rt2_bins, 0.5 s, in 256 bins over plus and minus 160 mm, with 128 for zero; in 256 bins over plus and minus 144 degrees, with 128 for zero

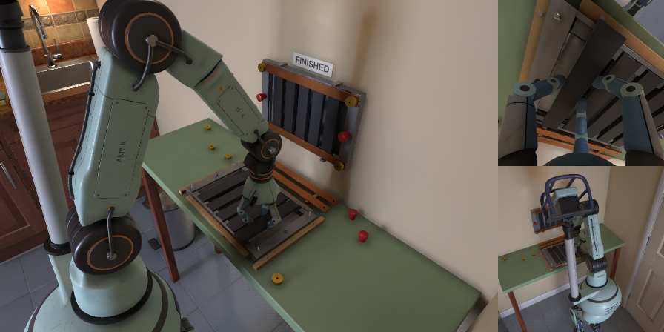R 339 -41 41, 0 -1 -100, 0 100 -1, 42, tips 0 -34 146, 24 13 145, -22 13 146. Base. Camera -67 -503 677, 50 63 -59, 78 -63 -2

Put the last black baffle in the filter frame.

0 136 129 125 126 128 128 206 128 128 128 128 128 128 128 128 128 128 128 128
